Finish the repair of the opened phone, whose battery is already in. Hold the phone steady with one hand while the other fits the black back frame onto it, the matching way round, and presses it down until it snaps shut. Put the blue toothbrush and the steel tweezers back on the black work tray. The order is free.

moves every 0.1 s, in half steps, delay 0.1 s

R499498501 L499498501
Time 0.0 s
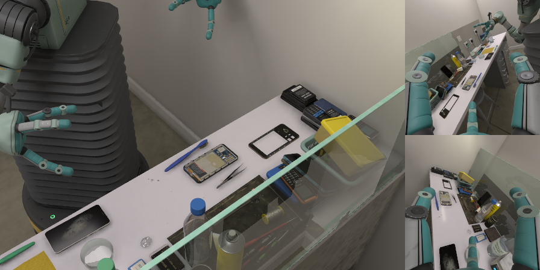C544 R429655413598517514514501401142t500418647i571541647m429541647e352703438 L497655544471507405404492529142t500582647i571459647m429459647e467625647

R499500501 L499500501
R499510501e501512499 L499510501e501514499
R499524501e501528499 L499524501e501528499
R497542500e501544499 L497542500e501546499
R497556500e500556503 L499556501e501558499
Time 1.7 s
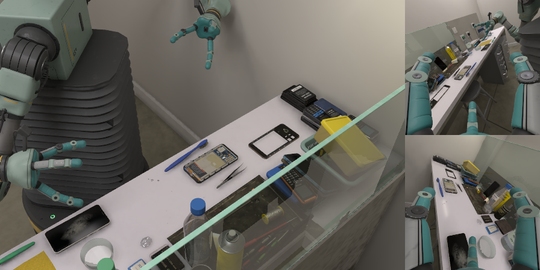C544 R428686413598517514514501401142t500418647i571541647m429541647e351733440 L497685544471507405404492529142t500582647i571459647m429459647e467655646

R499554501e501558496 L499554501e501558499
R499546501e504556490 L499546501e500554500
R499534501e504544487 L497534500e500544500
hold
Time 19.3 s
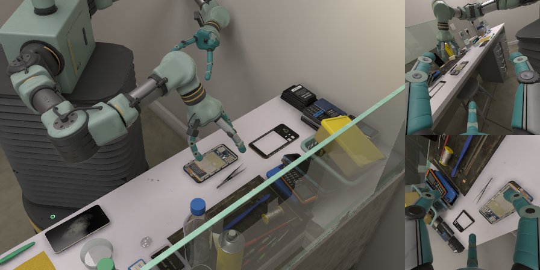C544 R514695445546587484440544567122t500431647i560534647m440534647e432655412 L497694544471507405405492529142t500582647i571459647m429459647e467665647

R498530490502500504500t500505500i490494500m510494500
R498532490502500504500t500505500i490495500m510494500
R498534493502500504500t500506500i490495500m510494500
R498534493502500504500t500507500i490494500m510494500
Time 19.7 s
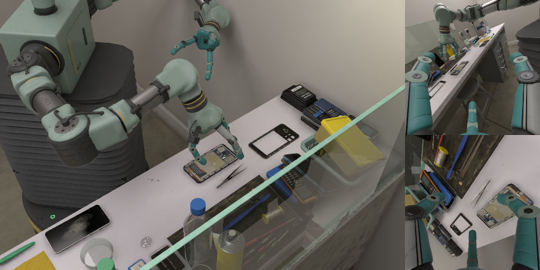C544 R514699444545588485439542567103t500437647i550529647m451529647e432657411 L497694544471507405405492529142t500582647i571459647m429459647e467665647

R500532494502500504500t500508500i490494500m510494500
R500528494502500504500t500509499i490494496m510494495
R501526496502500504500t500509499i490494492m510494491
R500524497502500504500t500509500i490494489m511494487
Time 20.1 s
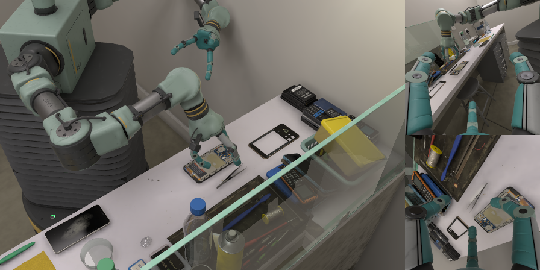C544 R514704443542589486438540567077t500447647i537522645m463521644e432660411 L497694544471507405405492529142t500582647i571459647m429459647e467665647

R501522499t500510498i490494489m510494490
R501520499500500503500t500512493i490494493m510494494
R501516499500500503500t500512489i491495496m509495498
R501510499t500512488i494497499m505497499
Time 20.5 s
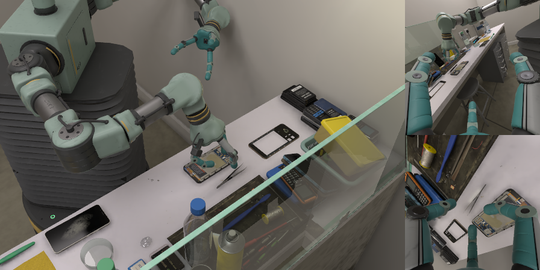C544 R515708442541590486437539567045t500462640i524514633m477513633e433662411 L497694544471507405405492529142t500582647i571459647m429459647e467665647

Rt500510493i496498500m503498500
R497502500t500508496
Rt500506499
Rt500505500i499499500
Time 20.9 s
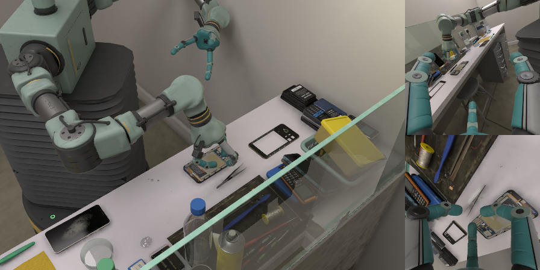C544 R515709442540591486437538567033t500473633i520512633m480511633e433662411 L497694544471507405405492529142t500582647i571459647m429459647e467665647

Rt500494502i498498499m502499499
R500500500501500501500t500503500i500499500m501500500
R504512498506500514500
R513528495511502529500
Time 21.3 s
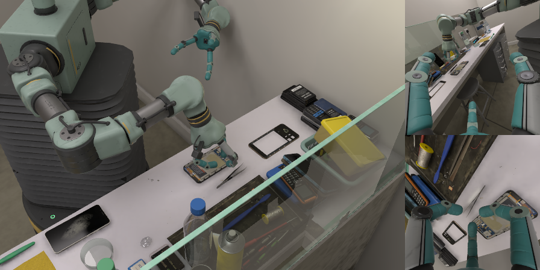C544 R515710442540591487436538567031t500474634i519511633m481511632e433662411 L497694544471507405405492529142t500582647i571459647m429459647e467665647

R517540494515502542500i500501500
R521548492517502549500
R518550493517502549500
R515550495517502546500
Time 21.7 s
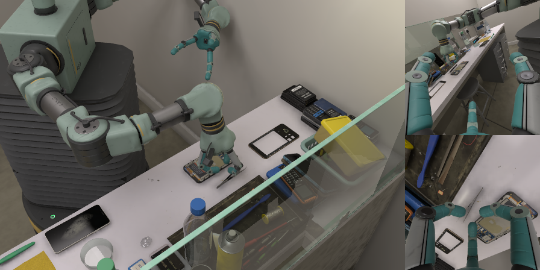C544 R517717441517598494431516570029t500478633i519511633m481511633e442662418 L497694544471507405404492529142t500582647i571459647m429459647e467665647

R510544498512502536500
R506536500509500525500
R500524500
hold
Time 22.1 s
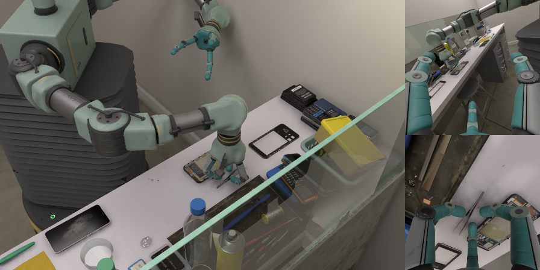C544 R518723441501600500430501571029t500478633i519511633m481511633e448664424 L497694544471507405405492529142t500582647i571459647m429459647e467665647

R499504499
Rt500504500i496498500m504498500
Rt500505500i496497500m504497500
Ri496497500m504497500
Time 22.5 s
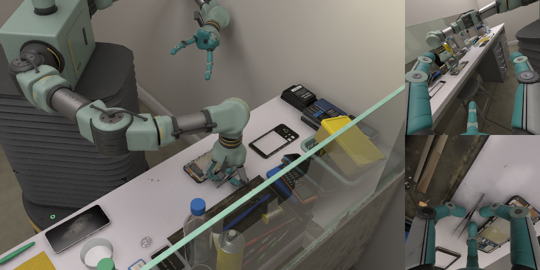C544 R518725440500600500430500571025t500480633i518511633m482510633e449664425 L497694544471507405404492529142t500582647i571459647m429459647e467665647

Rt500504500i496497500m504497500
Rt500504500i495497500m505497500
Rt500504500
Rt500504500i495497500m505497500
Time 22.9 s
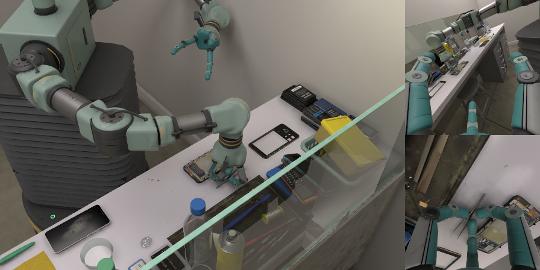C544 R518725440500600500430500571012t500485633i512507633m488507633e449664425 L497694544471507405404492529142t500582647i571459647m429459647e467665647

Rt500499500i495497500m505497500
Ri498499500m505497500
Ri501500499m505497499
Rt500501499i499499499m501499499
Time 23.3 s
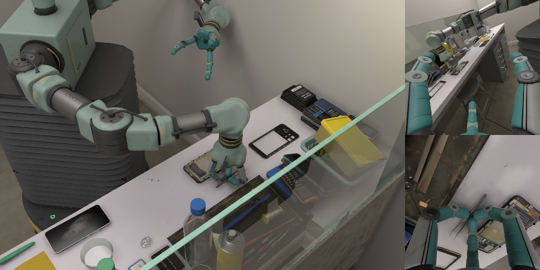C544 R518724441500600500430500571008t500484633i509505633m492505634e449664425 L497694544471507405405492529142t500582647i571459647m429459647e467665647

Rt500504498i496498497m503498497
Rt500506497i493496496m505497495
Rt500506496i492496495m507496494
Rt500505497m506496495
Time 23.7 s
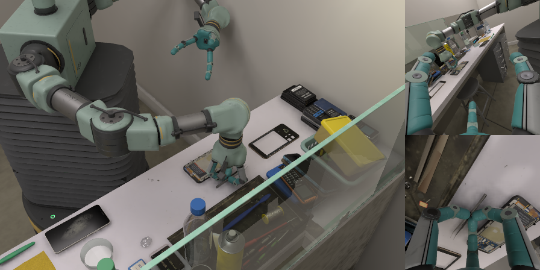C544 R518725440500600500430500571003t500487632i507504631m494504632e449664425 L497694544471507405405492529142t500582647i571459647m429459647e467665647

R499488501i494497496
R499480501t500504498
R499468501m506497496
R496462502t500504498
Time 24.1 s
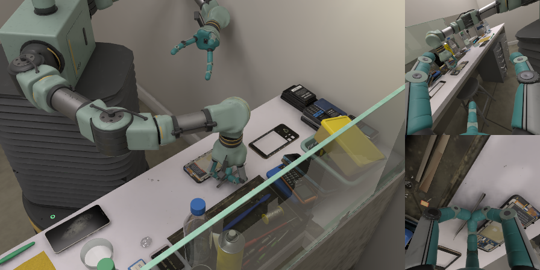C544 R519723441500600500430500571001t500488631i506503631m494503631e449664425 L497694544471507405405492529142t500582647i571459647m429459647e467665647

R496468502
Ri494497496
Rt500504498
hold
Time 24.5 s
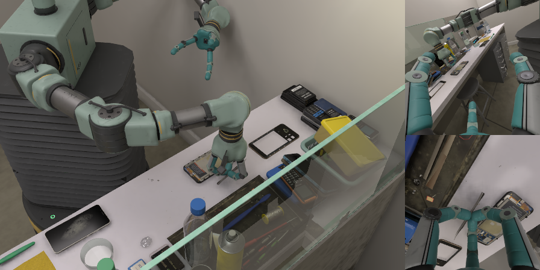C544 R518719441500600500430500571001t500488631i506503631m494503632e449661425 L497694544471507405405492529142t500582647i571459647m429459647e467665647

hold
R488478492496504490500
R477460478488508480500
R462448450482514472500
R452452423479516469500
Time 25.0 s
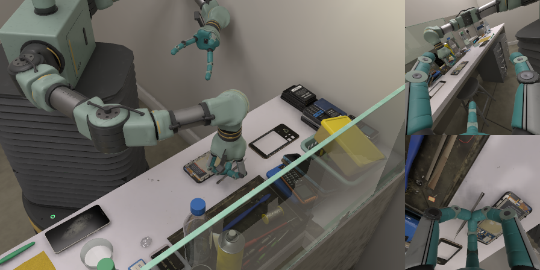C544 R518717440503600498431503572001t500488631i506503631m494503632e447660423 L497695544471507405405492529142t500582647i571459647m429459647e467665647

R457480409481518474500
R471510406483518481500
R487532421490516493500
R501542438496512502500
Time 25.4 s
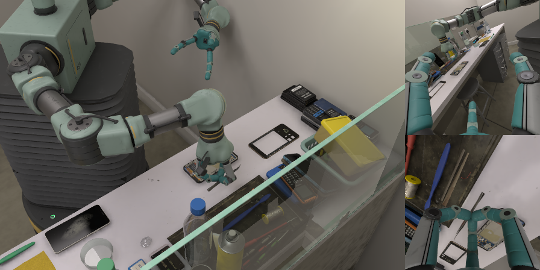C544 R512713428516598488439520576001t500488631i506503631m494503632e435660413 L496694544471507405404492529142t500582647i571459647m429459647e467665647

R509540456502510510500
R511536469505506515500
R508526480
R505520486503502508500t500503498i495497497m505497496
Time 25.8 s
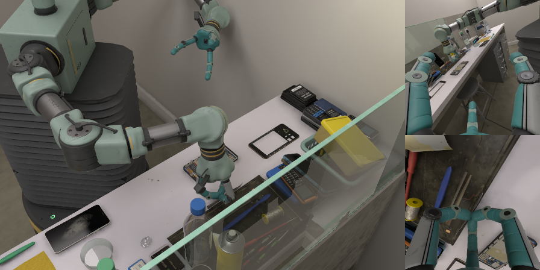C544 R513719419513598486443519580001t500488631i506503631m494503632e436663413 L497694544471507405405492529142t500582647i571459647m429459647e467665647

R504512493t500501499i498499499m502499499
Rt500499500i501500500m499500500
Rt500498500i502501500m498501500
Rt500497500i503502500m497501500
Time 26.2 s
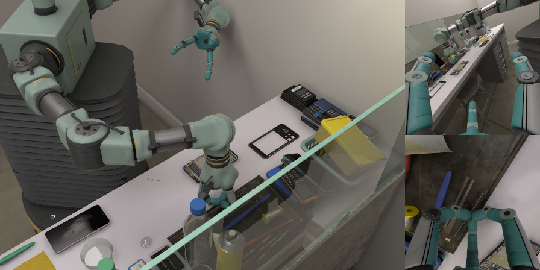C544 R514722417509599487443516580002t500488632i507503632m494504632e438664415 L497694544471507405405492529142t500582647i571459647m429459647e467665647

Rt500496500i504502500m496502500
Rt500492501i508505501m490505500
Rt500494500m492505500
Rt500498500
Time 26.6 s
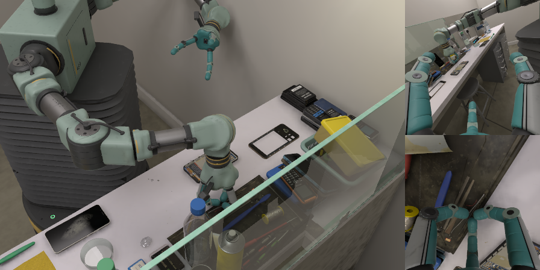C544 R514723417509599487443516580013t500482632i511506632m489506632e438664415 L497694544471507405405492529142t500582647i571459647m429459647e467665647

Rt500502500
Ri501501500
hold
hold
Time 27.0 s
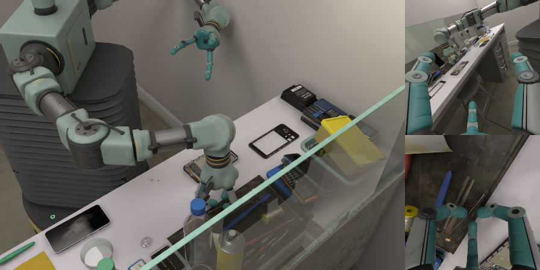C544 R514723417509599487443516580022t500481632i516509633m483510632e438664415 L497694544471507405405492529142t500582647i571459647m429459647e467665647

R497476509500502500500
R498456520501504499500t500495500i504502500m497502500
R504430542504510493500t500491500i508505500m492504500
R514416566507518487500
R529416594508524483500t500495500i505503500
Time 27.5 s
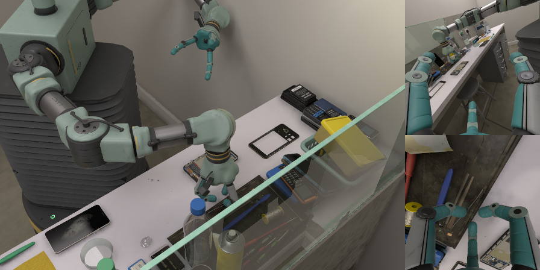C544 R514718419510599488444516582029t500477633i519511632m481511632e438662415 L497694544471507405405492529142t500582647i571459647m429459647e467665647

R544426611508528480500
R554442623511528480500
R561458627512530478500
R565476631514530480500
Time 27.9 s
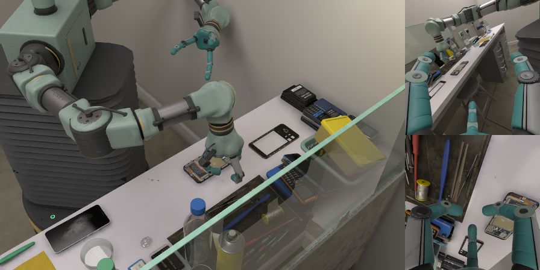C544 R520707434517598490457517589040t500472633i524514633m476514632e442657419 L497694544471507405405492529142t500582647i571459647m429459647e467665647

R568490631514530480500
R571508626514528480500
R566524616514526480500
R559536595514524483500
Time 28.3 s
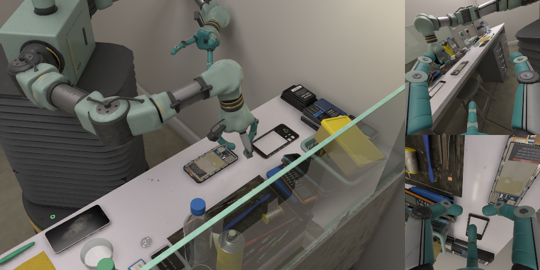C544 R531705455527596493474514596040t500472633i524514633m475514632e453660430 L497694544471507405405492529142t500582647i571459647m429459647e467665647

R546544571511520486500
R529534545
hold
hold
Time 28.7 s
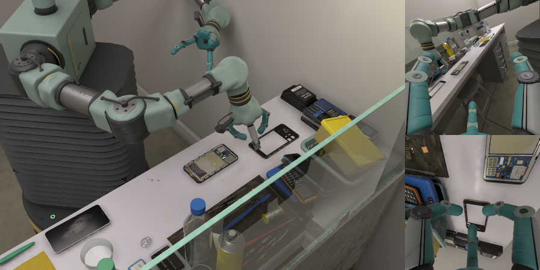C544 R538710465532594495484510598040t500472633i524514633m475514632e457664435 L497694544471507405405492529142t500582647i571459647m429459647e467665647

hold
R497498500501500499500
R497498500
hold
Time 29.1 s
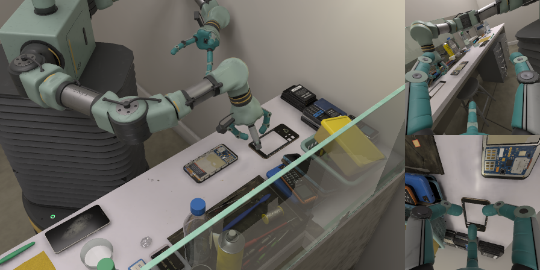C544 R539712467534594496485510598040t500472633i524514633m475514632e458665436 L497694544471507405405492529142t500582647i571459647m429459647e467665647

R497500500500500503500
R501512499502500516500
R507528498503500528500
R511542497505500541500
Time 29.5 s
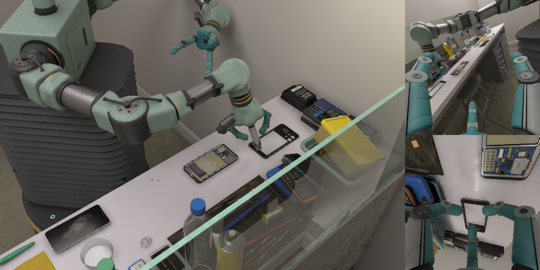C544 R539713467531595496485509599040t500472633i524514633m475514632e458665436 L497694544471507405404492529142t500582647i571459647m429459647e467665647

R513546498505500547500
R510544498505500544500
R507538501505500535500
R503532500505500524500
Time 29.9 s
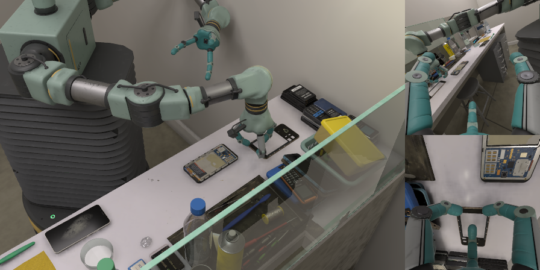C544 R541720466508600499484502599040t500472633i524514633m475514632e466665450 L497695544471507405405492529142t500582647i571459647m429459647e467665647

R497528500
R496522499500500506500
hold
hold
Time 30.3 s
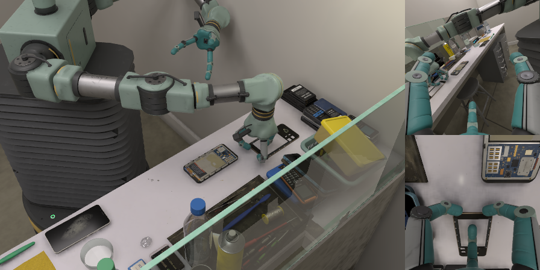C544 R542725466500600500484500599040t500472633i524514633m475514632e470667464 L497694544471507405405492529142t500582647i571459647m429459647e467665647

Rt500502500i499499500
Rt500506500i496497500m504498500
hold
Ri496498500m504498500
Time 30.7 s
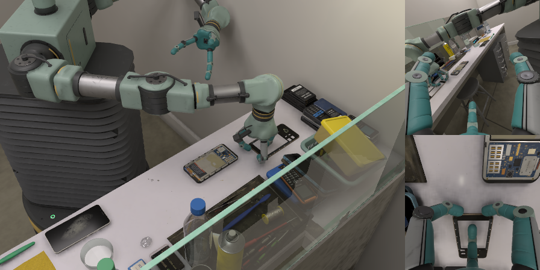C544 R542725466500600500484500599035t500476633i522513633m477513632e471667464 L497694544471507405405492529142t500582647i571459647m429459647e467664647

Rt500503500i496498500m504498500
Ri496498500m504498500
Rt500503500i496498500m504498500
Rt500503500i496498500m504498500
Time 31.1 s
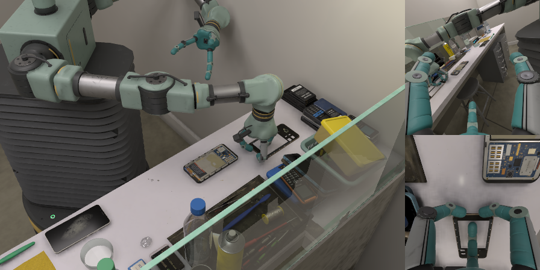C544 R542725466500600500484500599026t500479633i518510633m482511632e471667464 L497694544471507405404492529142t500582647i571459647m429459647e467665647

Rt500504500i496497500m504498500
Rt500504500i496497500m504498500
Rt500504500i499500500m499500500
Rt500500499i498500499m502499499
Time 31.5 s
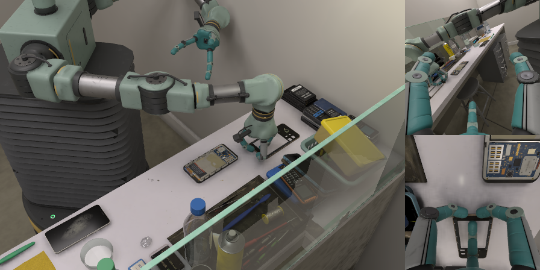C544 R542725466500600500484500599019t500483633i514508633m484510633e471667464 L497694544471507405405492529142t500582647i571459647m429459647e467665647

Rt500502498i496499497m505497497
R493494502i495498497m506496497
R494486500t500503498m506496497
R494478500
R494472500
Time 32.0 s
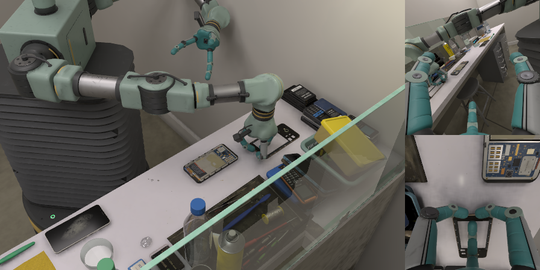C544 R542724466500600500484500599017t500483632i513506632m484509633e471667464 L497694544471507405405492529142t500582647i571459647m429459647e467665647

R492468500
R492464500
R492460500
R493456499i497501499
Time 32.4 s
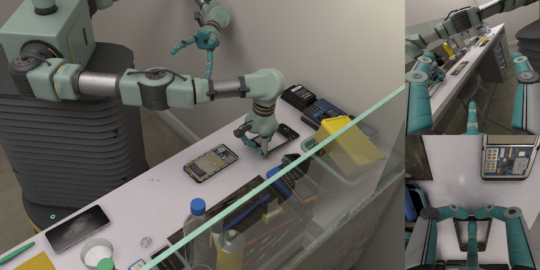C544 R542720466500600500484500599016t500484632i512505631m483509633e471665465 L497694544471507405405492529142t500582647i571459647m429459647e467665647

R493462502i497500498
hold
hold
hold
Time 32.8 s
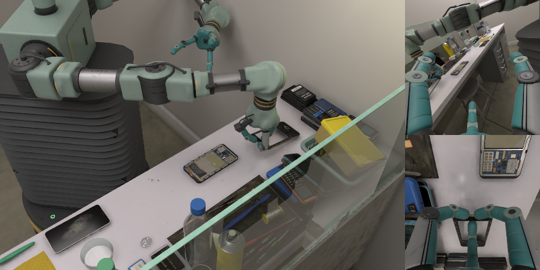C544 R542715466500600500484500599016t500485631i512505631m483509634e471662467 L497694544471507405405492529142t500582647i571459647m429459647e467665647

hold
hold
hold
R481494493501500499500 L504498482503500494500t500495500i495503500m505503500
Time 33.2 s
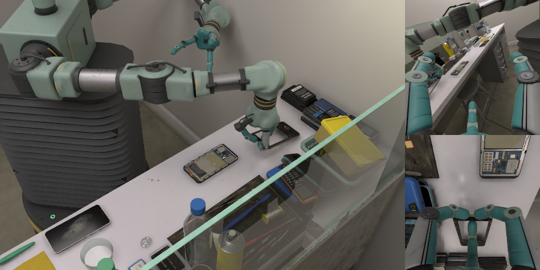C544 R542715466500600500484500599016t500485631i512505631m483509634e471661468 L497694544471507405405492529142t500582647i571459647m429459647e467665647

R469492487 L510498463505500489500t500488500i489506500m511506500
R454488478504500496500 L516498443508502483500t500488500i490506500m510506500
R437488470506500494500 L521496423512502478500t500494502i492505503m508505503
R421488464507500493500 L526496409516502474500t500503500i499500500m501500500
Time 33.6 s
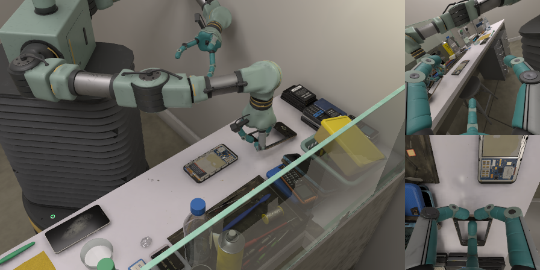C544 R537714464501600501484499599016t500485631i512505631m483509634e466660453 L499695538471512405404498529124t500570647i560465647m440465647e470663642

R406490457508500491500 L531494395518502470500t500501499i500500499m500500499
R393492450508500491500 L537492383519504466500
R383496446510500490500 L541492373522506463500t500497500i499501500m501501500
R377498443510500490500 L544492367522508460500t500483502i480511502m520511502
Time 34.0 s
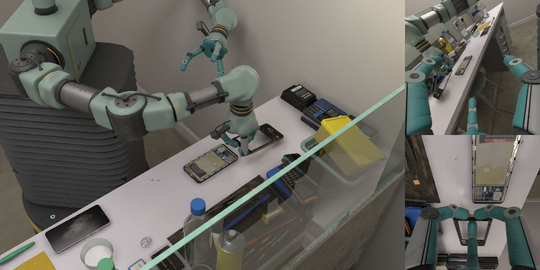C544 R523713457506600505484497599016t500485631i512505631m483509634e453662430 L504695522472525408406510532123t500571647i560465647m440465647e477657627

R374502444511500488500 L545492363523508461500t500498500i500500499m500500499
R376504442508500488500 L545496363523510461500i504498499m496498499
R381506448510500490500 L542500363523510461500
R393506453508500491500 L541510365523512461500i505497499m495497499
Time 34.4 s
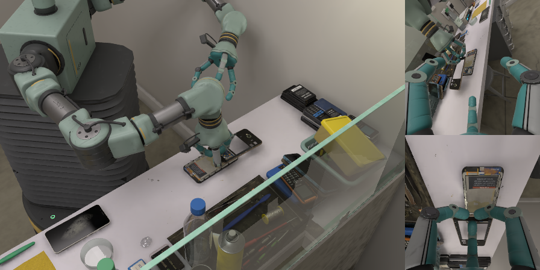C544 R508713449512599509484493598016t500485631i512505630m483509634e440665416 L511695504473540412410522538117t500567647i557467647m443467647e480652610

R409506460507500493500 L537518369523512461500
R426504468506500494500 L532528373522514463500
R444504477504500496500 L524536388520512467500
R466500487 L516540408518512473500
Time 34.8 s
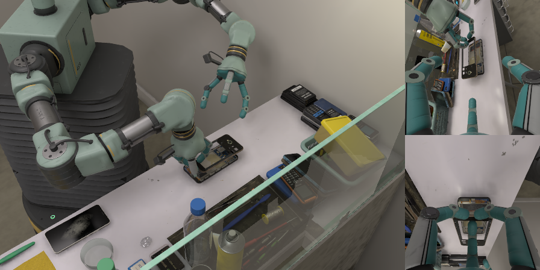C544 R494715443516598512483490598016t500485631i512505630m483509634e424668405 L517698485476555420419534547122t500569647i560465647m440465647e481651584

L508536433514508480500
L502522460
L498510482504502493500
hold
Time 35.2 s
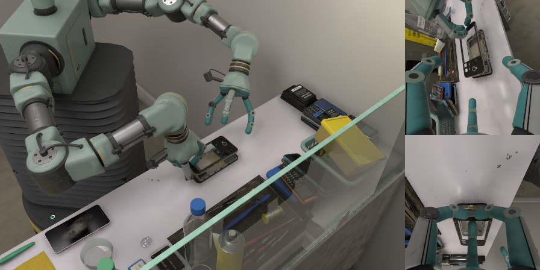C544 R492715442517598513483490598016t500485631i512505630m483509634e419669403 L519704474479563425425538554122t500569647i560465646m440465646e477658563

hold
hold
hold
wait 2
L493496504
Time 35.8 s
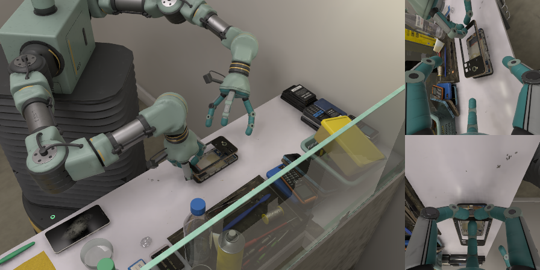C544 R492715442517598513483490598016t500485631i512505630m483509634e419669403 L519704473479563425425539554122t500569647i560465646m440465646e477658563

L492494506
hold
hold
L494496506
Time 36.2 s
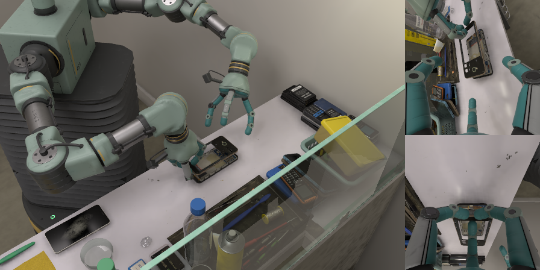C544 R492715442517598513483490598016t500485631i512505630m483509634e419669403 L518704474479563425425539554122t500569647i560465646m440465646e477657564

hold
hold
hold
L491508483489500503500
L485520461478500506500
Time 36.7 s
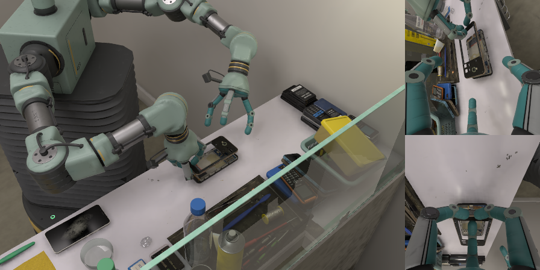C544 R492715442517598513483490598016t500485631i512505630m483509634e419669403 L518704474479563425425539554122t500569647i560465646m440465646e477657564

L482532441466500509500
L480538434463500509500
L482538441468500508500
L483536454475498506500
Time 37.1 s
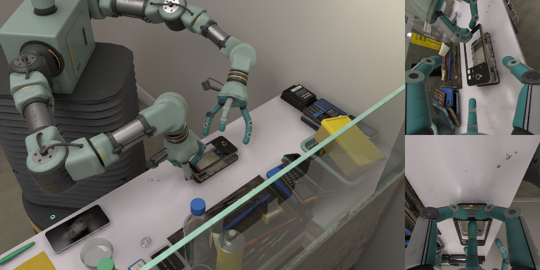C544 R492715442517598513483490598016t500485631i512505630m483509634e419669403 L516708465476550417424543548122t500569647i560465646m440465646e477669560

L485530466
L488524478t500495500i496502500m504502500
L490518488t500494500i495503500m505503500
L493514496
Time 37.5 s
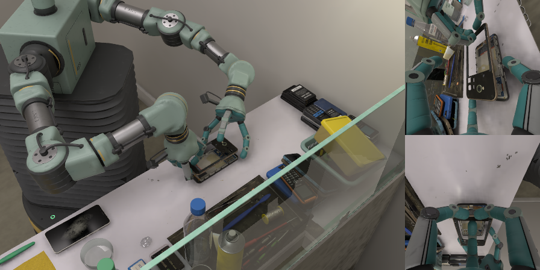C544 R492715442517598513483490598016t500485631i512505630m483509634e419669403 L515713460476543413422545544121t500568647i559466646m441466646e475675556

L494508503i496503500m504503500
L494506506i497502500
Lt500499500m502501500
Lt500501500i497501500m503501500
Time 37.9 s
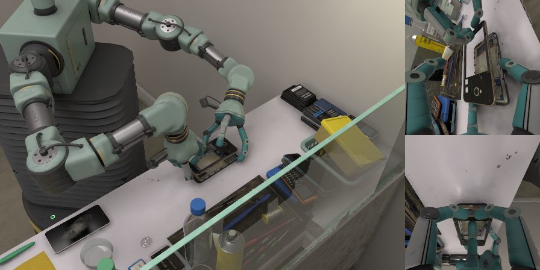C544 R492715442517598513483490598016t500485631i512505630m483509634e419669403 L515715459476542413422545544108t500563647i554469646m446469646e474678554

Li497502501m503502501
Lt500499500i496502500m505503500
Lt500498500i496502500
Li498501500
